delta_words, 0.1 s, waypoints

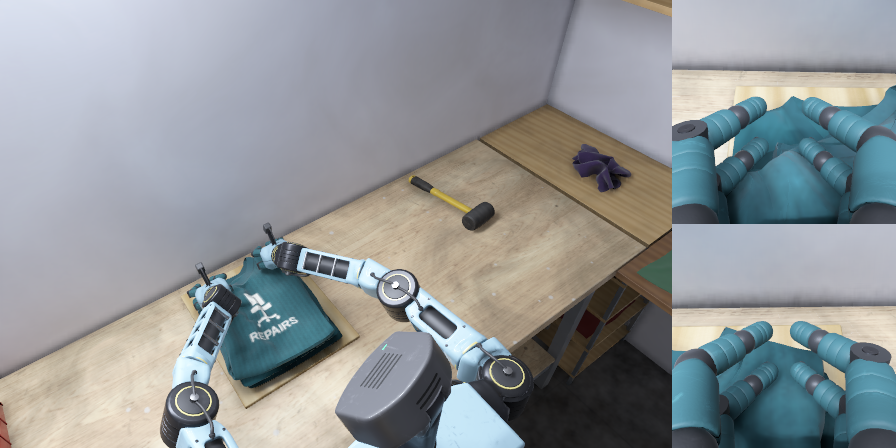R -249 1080 979, -44 62 65, 83 0 56, 12, tips 19 -16 130, 19 12 130, -19 13 130, -19 -13 130. L -393 1073 846, -40 62 68, 84 -5 54, 25, tips 18 21 131, 19 -21 130, -19 -21 131, -19 20 131. Base. Camera 2049, -3 71 71, 100 5 0

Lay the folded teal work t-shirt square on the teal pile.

R left 1 down 9 away 1 tipaway 0 close 1t500502501i500499500m500499500r500501500 L left 1 down 7 near 1 tipaway 0 close 3t500499501i500500500m500500500r500500500 B500500500
